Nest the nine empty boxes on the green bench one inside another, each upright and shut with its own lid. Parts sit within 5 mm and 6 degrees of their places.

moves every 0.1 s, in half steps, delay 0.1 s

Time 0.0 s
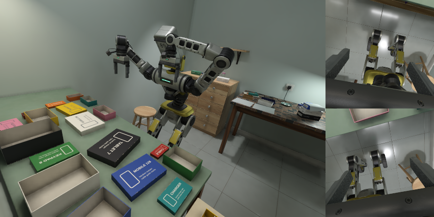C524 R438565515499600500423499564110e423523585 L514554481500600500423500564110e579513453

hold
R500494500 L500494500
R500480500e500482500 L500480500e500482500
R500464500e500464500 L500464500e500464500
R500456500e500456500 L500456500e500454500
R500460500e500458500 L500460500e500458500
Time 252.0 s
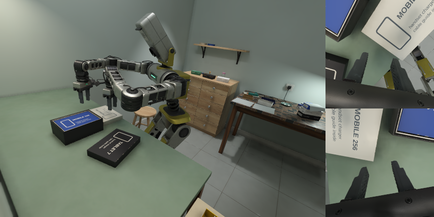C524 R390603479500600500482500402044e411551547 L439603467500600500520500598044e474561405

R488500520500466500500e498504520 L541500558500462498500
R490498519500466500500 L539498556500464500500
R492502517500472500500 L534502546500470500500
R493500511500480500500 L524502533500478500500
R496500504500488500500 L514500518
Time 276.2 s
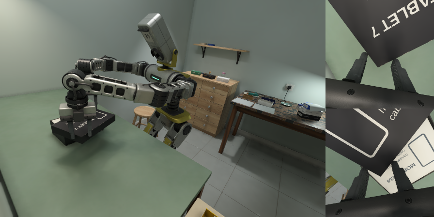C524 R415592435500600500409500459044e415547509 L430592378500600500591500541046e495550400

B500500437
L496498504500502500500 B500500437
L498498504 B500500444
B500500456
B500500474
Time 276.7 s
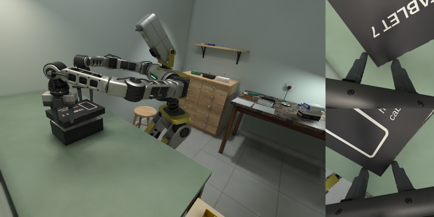C524 R401592460500600500402500480044e417547531 L402592401500600499598500519046e471550408

L502498502
R503500494 L502498500
hold
L500498504502500500500
hold
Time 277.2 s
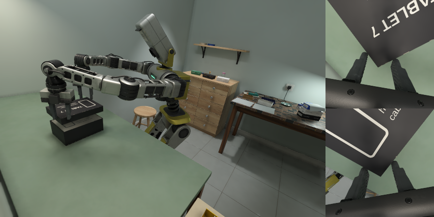C524 R400592463500600500402500483044e417547532 L399592404500600499599500517045e470550408

hold
R500514496 L496516504
R500532496500502500500 L495534505502502500500
R500540496 L495542507
R502534496500502500500 L495538507502502500500
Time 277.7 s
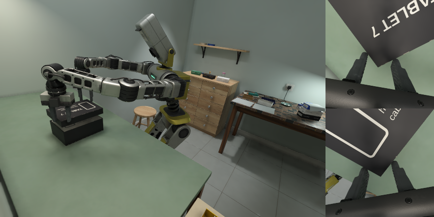C524 R400597463500600501401500483044e417549532 L399597404501600500599499516045e470553408

R502520496 L497522508
hold
hold
hold
R502498496500502500500 L501502506506500501500
R502496496502500500500 L501506508
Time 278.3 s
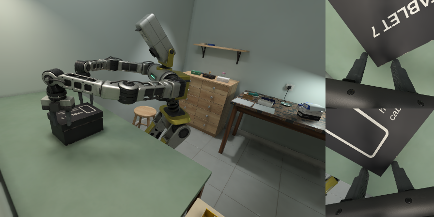C524 R400600463500600502401501484044e417551532 L398600404501600500599499516045e470555408

R502494496502500500500 L501506506506500501500
R501492494 L501502506506502501500
R503496490500500502500 L500500502
R503500488 L500502498
R503506490 L500508500
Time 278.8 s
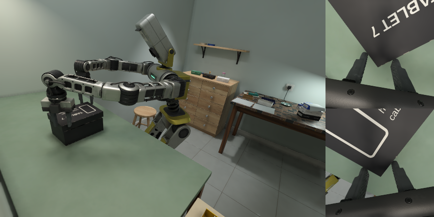C524 R400599463500600505401500484044e418550529 L399601404500600503599500516045e470556407

R501510494 L501512506
R498508498 L499508508
R496504500 L495502513
R494504503496502498500 L493498513500500498500
R496506502494502497500 L493498513500500496500
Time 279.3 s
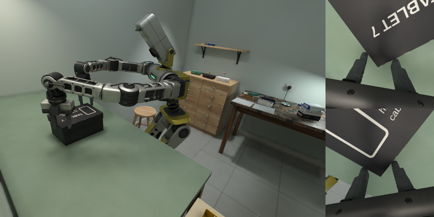C524 R400601463500600505401500483044e417551530 L398603404500600503599500516045e470556408

R498508500494502497500 L495498511498502496500
R500508500494500497500 L497500510498502498500
R502506502494500499500 L501500512498500500500
R502506502 L504500514
R502506500496500502500 L501500512498502502500
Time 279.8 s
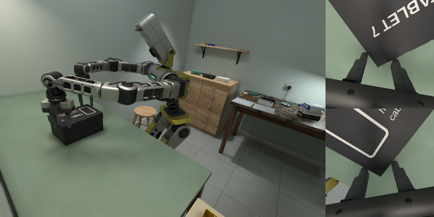C524 R400603464502600501401502484044e416553534 L398603405502600500599498516045e469556409

R502508498494500503500 L499502510498502502500
R502512498 L499510508
R502516496 L499518508
R502520496 L501522506
R501520494 L501520506
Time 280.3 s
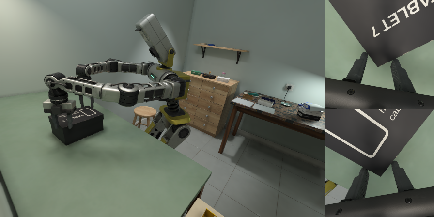C524 R400607464501600499401501484044e415555535 L398606405501600498599500516045e470558408

R501518494 L501518506
R501516494 L499518506
R500510496 L499512506
R500504496498502500522 L499504506502502500521
hold
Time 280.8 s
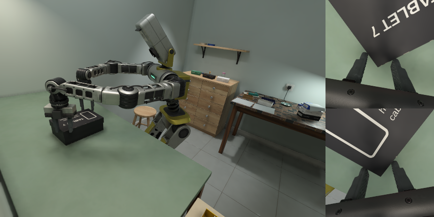C524 R400611464501600499401501484044e415557535 L399610405501600498599499516045e470560408

hold
hold
R500500500
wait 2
R500486500e500486500 L500484500e500498500
R500470502 L502464500e504478496
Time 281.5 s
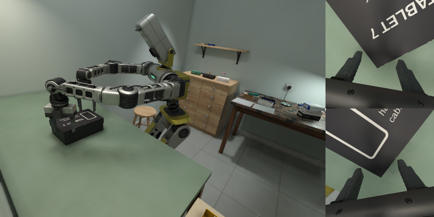C524 R400610463501600498401501484066e416556535 L399609406501600499599499515066e470560408

R505448511 L511438495
R513432523 L523418487
R521428538502498502500 L530412482502498502500
R526430549 L534412482
R531432555502500500500 L532428484
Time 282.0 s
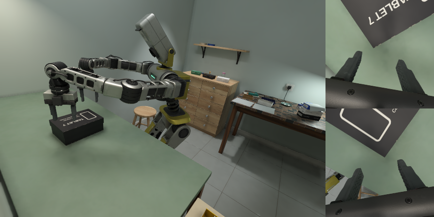C524 R404593471500600499401500484066e414548543 L404588402500600499599500516066e475550403

R529436555 L523446489
R523448546502500500500 L513472492
R516462532
R510480515502500500500 L500502500502502500500
hold
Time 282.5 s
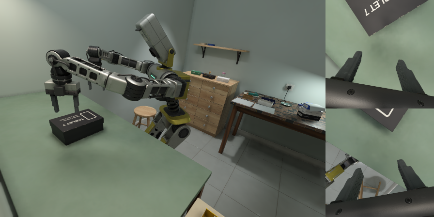C524 R409581481500600499401500484066e413542552 L408581401500600500599500515066e477547402

L498502500500500500500
L500500500
hold
hold
hold
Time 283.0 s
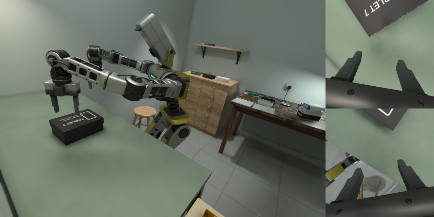C524 R410581481500600500401500484066e413542551 L408581401500600500599500515066e477547402

hold
hold
hold
hold
hold
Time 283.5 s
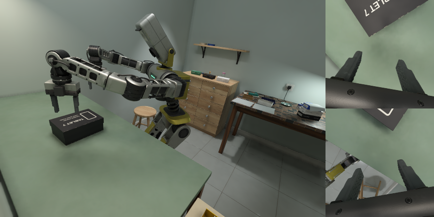C524 R410581481500600500401500484066e413542551 L408581401500600500599500515066e477547402

done
